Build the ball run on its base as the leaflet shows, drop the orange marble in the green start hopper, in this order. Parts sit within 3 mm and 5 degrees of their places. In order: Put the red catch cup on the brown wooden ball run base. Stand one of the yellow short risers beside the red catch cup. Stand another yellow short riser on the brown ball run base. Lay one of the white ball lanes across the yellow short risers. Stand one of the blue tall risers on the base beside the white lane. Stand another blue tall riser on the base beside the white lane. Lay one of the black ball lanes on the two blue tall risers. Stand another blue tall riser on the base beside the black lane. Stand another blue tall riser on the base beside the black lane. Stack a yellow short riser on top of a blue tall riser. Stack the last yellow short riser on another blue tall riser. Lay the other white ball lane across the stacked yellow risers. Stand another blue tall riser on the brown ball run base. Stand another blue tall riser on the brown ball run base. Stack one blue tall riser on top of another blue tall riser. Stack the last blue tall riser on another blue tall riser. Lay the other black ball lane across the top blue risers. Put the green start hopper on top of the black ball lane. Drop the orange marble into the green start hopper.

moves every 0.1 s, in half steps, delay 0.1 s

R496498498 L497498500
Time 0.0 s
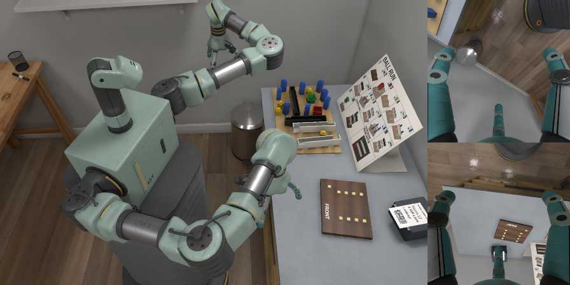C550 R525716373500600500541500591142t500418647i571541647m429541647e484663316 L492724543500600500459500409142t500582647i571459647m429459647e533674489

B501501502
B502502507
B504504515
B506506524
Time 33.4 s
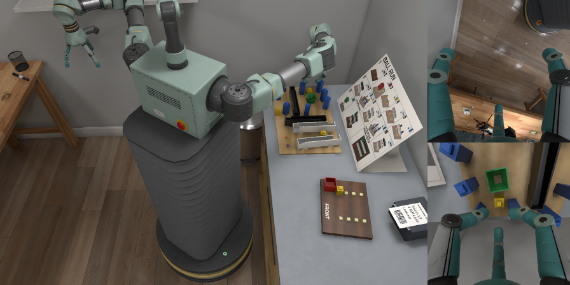C550 R597768563500600500417500556036t500474647i523513646m477513647e581689497 L340724566500600500581500442142t500582647i571459647m429459647e401674596

hold
R496516495
R494536492500498500500
R494558492
R498566494
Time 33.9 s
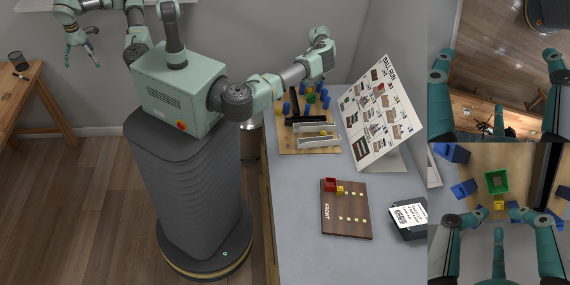C550 R597771562500600500417500555036t500474647i523513646m477513647e581690497 L340724566500600500581500442142t500582647i571459647m429459647e401674596

R499562496
R500550497
R498528497
hold
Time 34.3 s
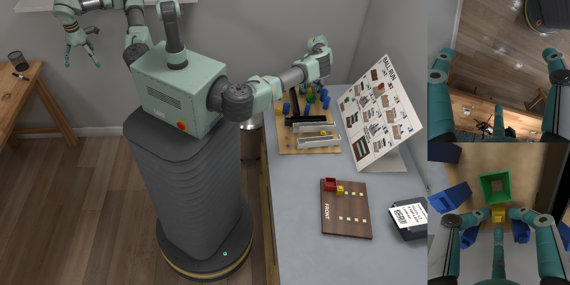C550 R597782562500600499416500555036t500474647i523513646m477513647e579698498 L340724566500600500581500442142t500582647i571459647m429459647e401674596

R499500496
hold
hold
Rt500504500i497498500m505497499
Rt500505500i496498500
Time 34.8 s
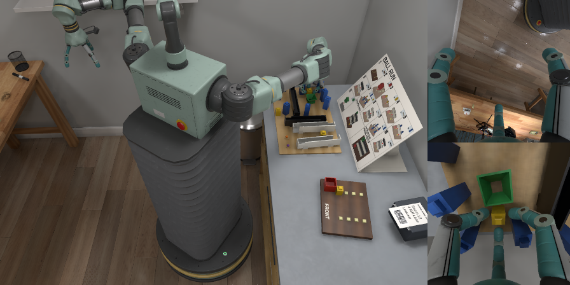C550 R597783562500600500416500555036t500474647i523513646m477513647e579699498 L340724566500600500581500442142t500582647i571459647m429459647e401674596

Rt500505500i496498500m505497500
Rt500505500i496498500m504498500
Rt500505500i496498500m504498500
Rt500505500i496497500m505497500
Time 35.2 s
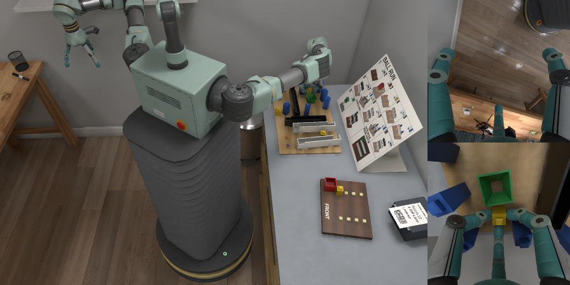C550 R597783562500600500416500555025t500480647i518511647m483510647e579699498 L340724566500600500581500442142t500582647i571459647m429459647e401674596

Rt500499500i501500500
Rt500499499m504498500
Rm505497500
Rm505497500
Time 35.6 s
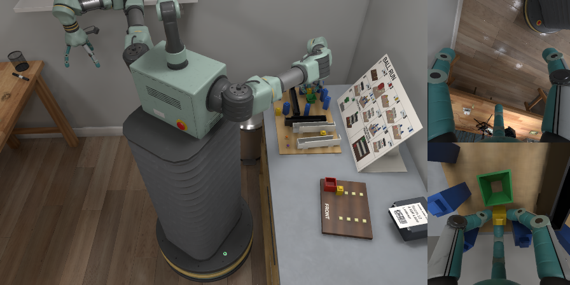C550 R597783562500600500416500555022t500480647i519512647m488507647e579699498 L340724566500600500581500442142t500582647i571459647m429459647e401674596

Rm505497500
Rt500502499i497498498m503498498
Rt500505498i492495497m506497496
Rt500506498i492495497m506497496
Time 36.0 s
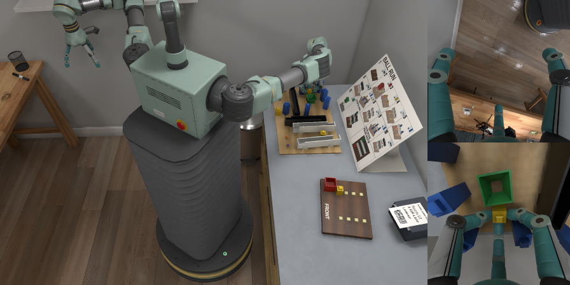C550 R597783562500600500416500555018t500480646i519511646m492505646e579699498 L340724566500600500581500442142t500582647i571459647m429459647e401674596

Rt500507497i491495496m507496495
Rt500508497i490494496m508496495
Ri490493495m509495495
Rt500508497i489493495
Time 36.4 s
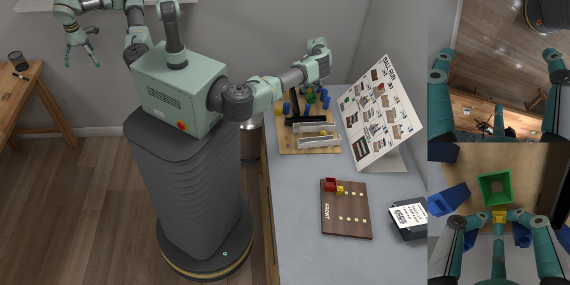C550 R597783562500600500416500555015t500482646i517511646m493504645e579699498 L340724566500600500581500442142t500582647i571459647m429459647e401674596

Rm509495495
Ri489492494
R499494496t500509496m509495494
R501474494i488492494m510495494
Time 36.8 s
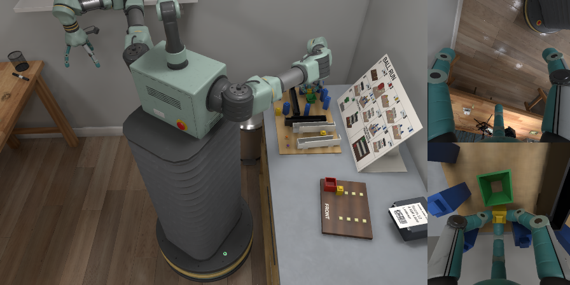C550 R597783562500600500416500555015t500482646i517511646m493504645e579699498 L340724566500600500581500442142t500582647i571459647m429459647e401674596

R505446489
R507412480t500510496
R510394466t500510495i488491493
R506410434i488490493
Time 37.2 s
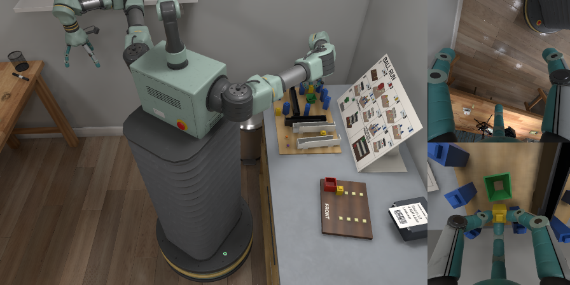C550 R598773561500600500416500555013t500482646i516511646m494503645e581694496 L340724566500600500581500442142t500582647i571459647m429459647e401674596

R503440399t500510495
R500474371498502501500e554462387
R499490362t500511495i487489492m510495494e546470380
R498498361498502501500i487488492
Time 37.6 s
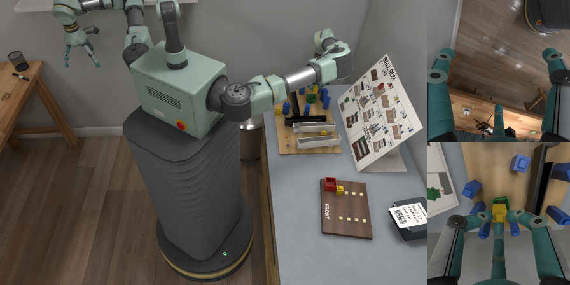C550 R598764544501600500417501555013t500482645i516511646m494503644e590683479 L340724566500600500581500442142t500582647i571459647m429459647e401674596

R496502362497502502500m509495494
R496502362
R496500362
R498500361497502500500
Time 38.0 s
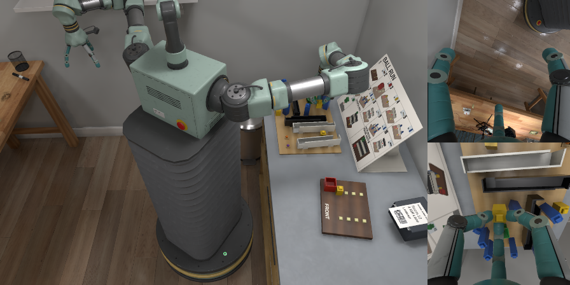C550 R598764520500600499417501556013t500482646i516511646m495503644e596680457 L340724566500600500581500442142t500582647i571459647m429459647e401674596

R498502361
R498502361497502500500
R496502362497502502500
R496500362t500512494i487487491m508496495
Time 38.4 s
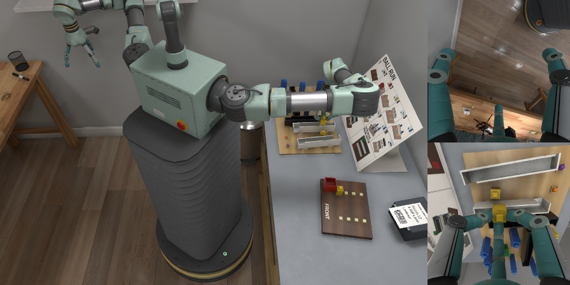C550 R597765496501600498418502557013t500482646i516511646m495503644e597681434 L340724566500600500581500442142t500582647i571459647m429459647e401674596

R496502362496502501500
R496502362497502500500
R496502362497502500500
R497500364497502500500
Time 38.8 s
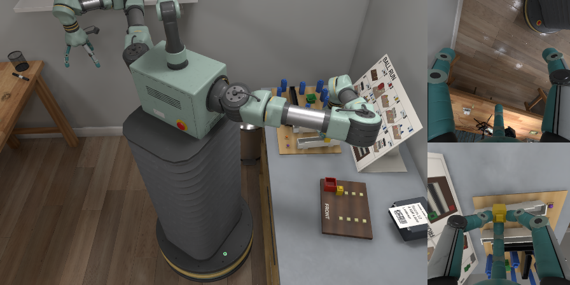C550 R597765472500600497419502558013t500482645i516510646m495503644e591685410 L340724566500600500581500442142t500582647i571459647m429459647e401674596

R497500364497502500500
R497502364497502500500
R496502362m507496496
R496502362497502500500
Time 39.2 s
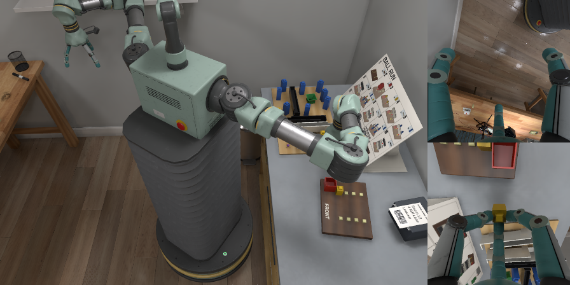C550 R597766448500600496419502559013t500482645i516510646m495503644e577694387 L340724566500600500581500442142t500582647i571459647m429459647e402674596

R496502362496504501500
R496502362
R497500364i488486492e405504433
R499500362497502500500
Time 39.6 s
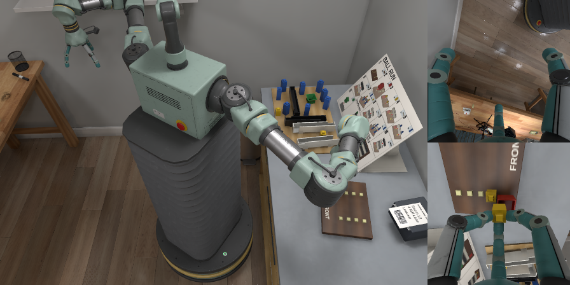C550 R596767424499600494420503560013t500482645i516510646m495503644e560697371 L340724566500600500581500442142t500582647i571459647m429459647e402674596

R497504364
R497524376497502500500t500509496i492489495m502499499
R496544396
R498558432i492489494e466524488
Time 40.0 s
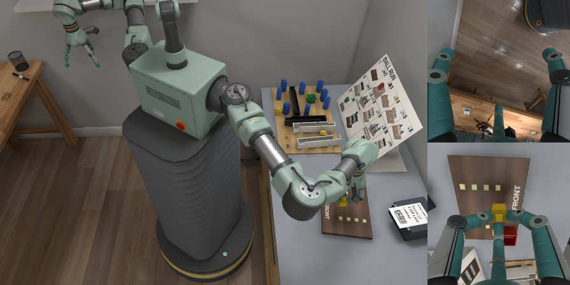C550 R596769401499600493421504561013t500482646i517510646m494503645e544697361 L340724566500600500581500442142t500582647i571459647m429459647e402674596

R498558467
R500540490
R499518498i491489494
hold
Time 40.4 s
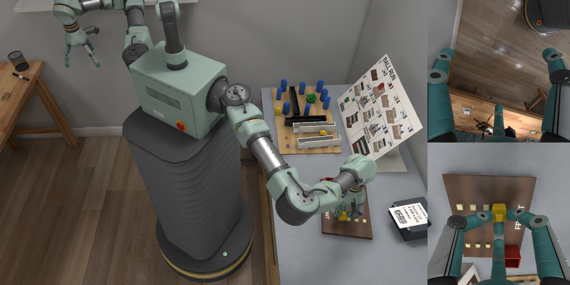C550 R596778395499600493421504561014t500482646i517510646m494503645e540701360 L340724566500600500581500442142t500582647i571459647m429459647e402674596

hold
hold
R499498498
hold
R500498500497504500500
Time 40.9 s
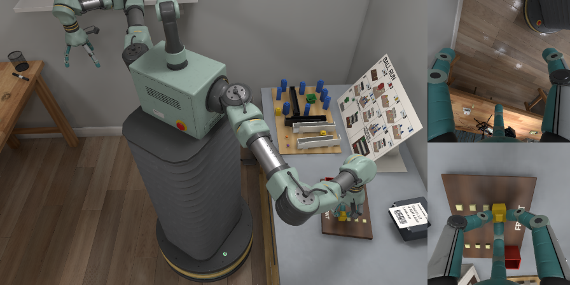C550 R596778395500600493421504561014t500482646i517510646m494503645e540701360 L340724566500600500581500441142t500582647i571459647m429459647e402674596

R500496503494510502500
R499496506492512503500
R500498503
R498502501
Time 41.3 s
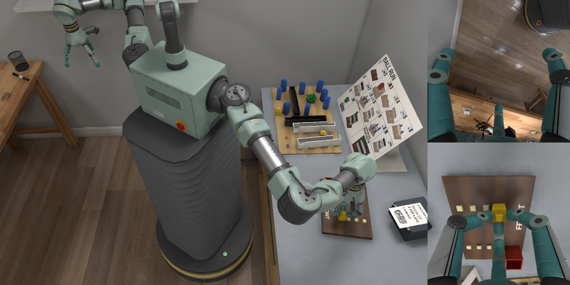C550 R596778395498600490424505564014t500482646i517510646m494503645e542700361 L340724566500600500581500442142t500582647i571459647m429459647e402674596

R499504498
R499506498
R499508498
R499508498
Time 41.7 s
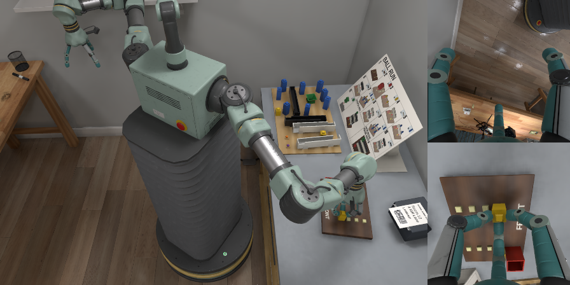C550 R596779395498599489425505565014t500482646i517510646m494503645e543700361 L340724566500600500581500441142t500582647i571459647m429459647e402674596

R499508498
R499508498
R499506498
R499504498
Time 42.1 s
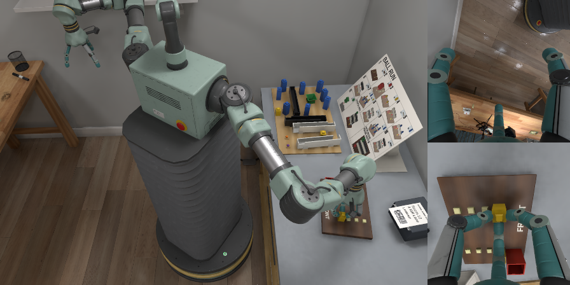C550 R596781395498599489425505565014t500482646i517510646m494503645e543701362 L340724566500600500581500442142t500582647i571459647m429459647e402674596

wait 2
R499498498t500508497i493492496
Rt500503499i497497499m501500500
Rt500499500i501500500m499500500
R499498498t500498500i502501500m498501500
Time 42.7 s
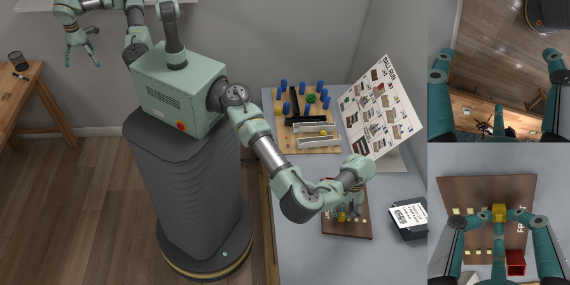C550 R596781395498599489425505565014t500482646i517510646m494503645e543701362 L340724566500600500581500442142t500582647i571459647m429459647e402674596

Rt500497500i503501500m497502500
Rt500496500i504502500m496502500
Rt500493500i506503500m487508501
Rt500495500i504502500m487507501
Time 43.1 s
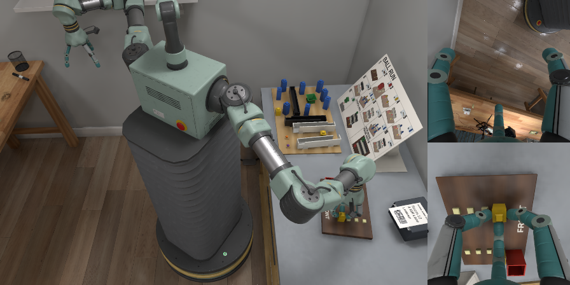C550 R596781395498599489425505565020t500478646i520512646m492505645e543701362 L340724566500600500581500442142t500582647i571459647m429459647e402674596

Rt500500501i499499500m491505501
R499482498t500494500i504502500m489507501
R500460500t500491501i507504501m489507501
R497440520t500491500i507504500e500482497
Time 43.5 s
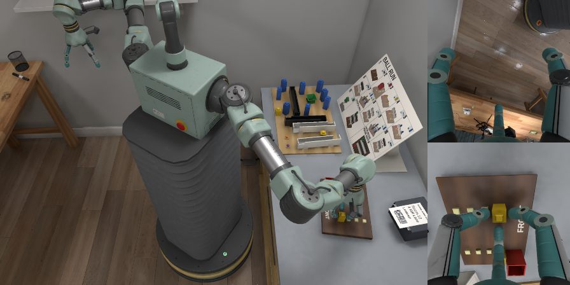C550 R596781395498599489425505565035t500474647i523513646m479512646e543701362 L340724566500600500581500442142t500582647i571459647m429459647e402674596

R495432551503496500500
R495446585504492499500i502501500
R494470611504488499500m499500500
R495492625504488499500
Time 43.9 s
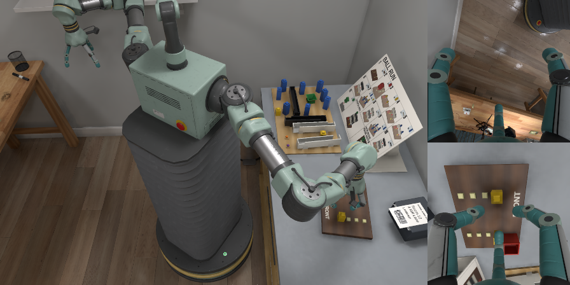C550 R595771403498600490423505564053t500465647i530517646m470518647e545698362 L340724566500600500581500442142t500582647i571459647m429459647e402674596

R494502631506488501500e582508552
R492504632506488501500e586508561
R491504630506488501500e589500568
R493504629506488501500e595482579
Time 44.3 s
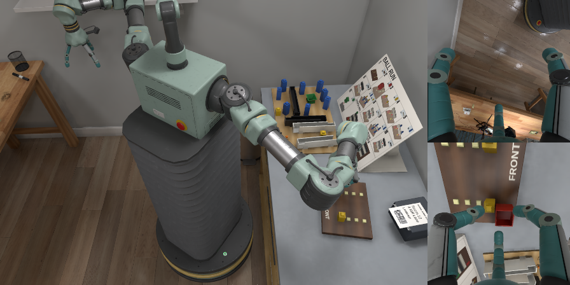C550 R595770425499600493419503558053t500465647i530517647m470517647e559698371 L340724566500600500581500441142t500582647i571459647m429459647e402674596

R493504629507488500500e599460591
R492504632507488500500
R491504633507488500500
R491504630507488500500
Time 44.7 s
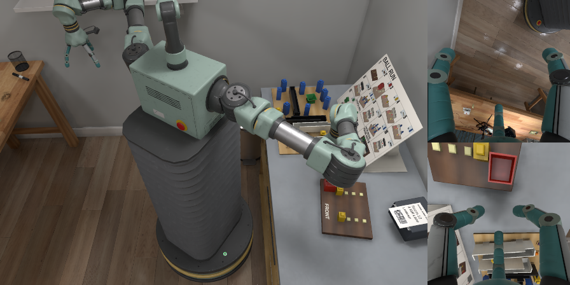C550 R594771448500600496415502552053t500465647i530517647m470517647e576693386 L340724566500600500581500442142t500582647i571459647m429459647e402674596

R493504626504488499500
R493502609504490499500
R495500588504492499500
R496500555
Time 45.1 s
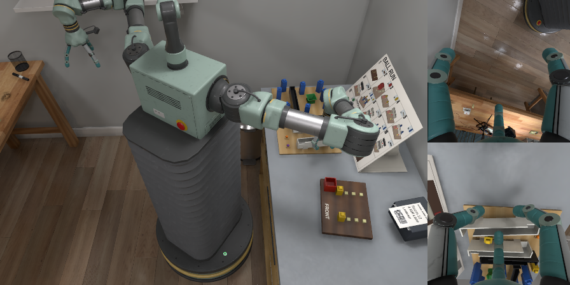C550 R593772471500600498411501546053t500465647i530517647m470517647e589688407 L340724566500600500581500442142t500582647i571459647m429459647e402674596

R497498527
R498498507503498500500
R499498498
hold
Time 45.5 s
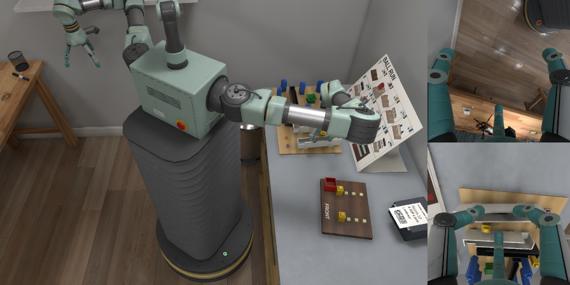C550 R592773479500600499410500544053t500465647i530517647m470517647e592688413 L340724566500600500581500442142t500582647i571459647m429459647e401674596

hold
R499508498
R499524498
R499536498e509502519
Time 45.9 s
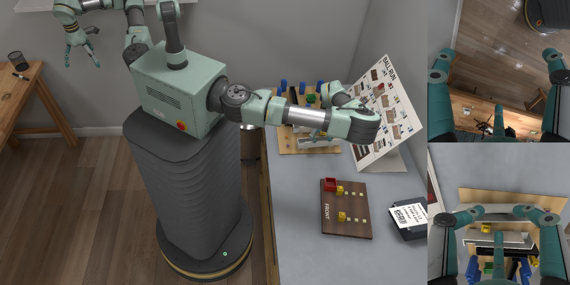C550 R592773479500600500410500544053t500465647i530517647m470517647e592688413 L340724566500600500581500442142t500582647i571459647m429459647e402674596

R499538498
R499528498
hold
hold
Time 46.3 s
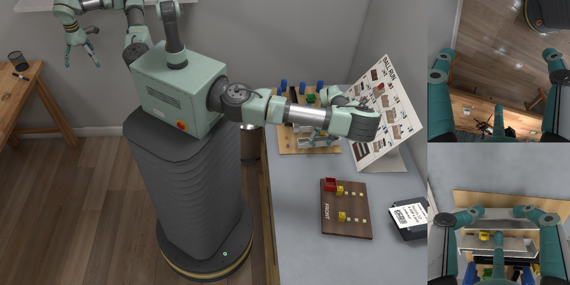C550 R592779479500600500410500544053t500465647i530517647m470517647e593688416 L340724566500600500581500441142t500582647i571459647m429459647e402674596

hold
Rt500503500i499500500m501500500
Rt500513500i492496501m509495500
hold
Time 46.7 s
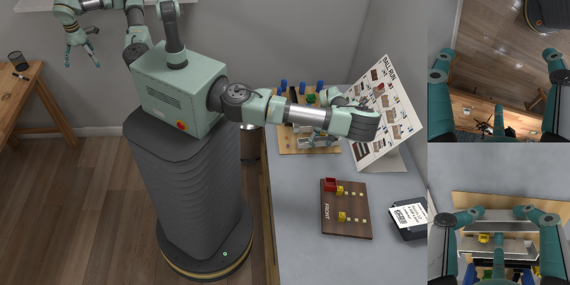C550 R592780478500600500410500544052t500467647i530517647m470517647e593689416 L340724566500600500581500442142t500582647i571459647m429459647e401674596

Rt500510500i492495500
Ri493496499
Rt500506499i495497499m505496499
Rt500507499i494497499m507494498
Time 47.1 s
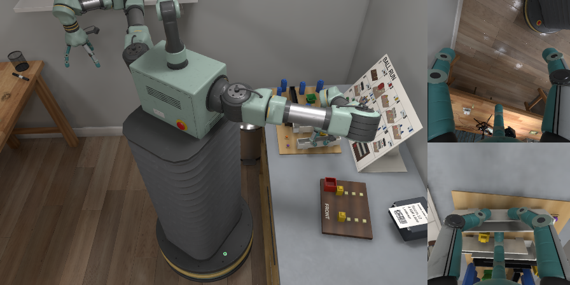C550 R592780479500600500410500544034t500477647i521512647m476514647e593689416 L340724566500600500581500442142t500582647i571459647m429459647e401674596

Rt500508498i493496499m509493497
Rt500508497i491496498m510491495
Rt500508496i491496497m511490495
Rt500507495i492498496
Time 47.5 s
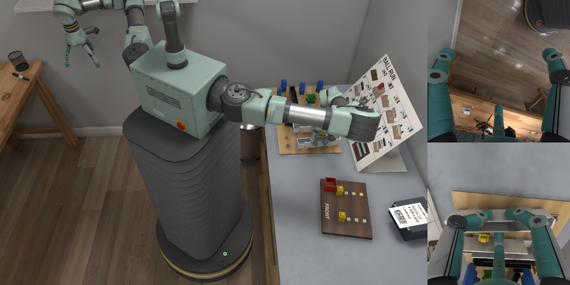C550 R592780479500600500410500544029t500480647i518509647m477514648e593689416 L340724566500600500581500442142t500582647i571459647m429459647e402674596

hold
hold
hold
R499476498
